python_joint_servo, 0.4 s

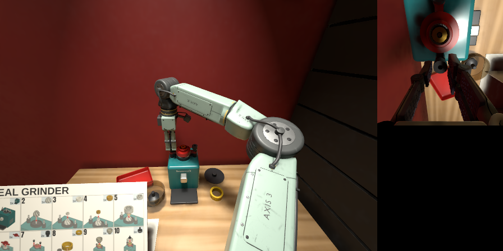R joints 18 115 -81 86 -66 99 143, 683 263 221, 0 0 -100, -94 -33 0, 27. Torso joints 601. Base. Camera 242 30 578, 83 29 -47, 33 -94 0
arm.servo_j([0.307, 2.001, -1.420, 1.507, -1.147, 1.731, 2.497])
arm.gripper.move(0.027)
torso.move(0.601)
base.move(0.000, 0.000, 0.000)

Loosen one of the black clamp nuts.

arm.servo_j([0.303, 1.975, -1.395, 1.507, -1.172, 1.755, 2.236])
arm.gripper.move(0.017)
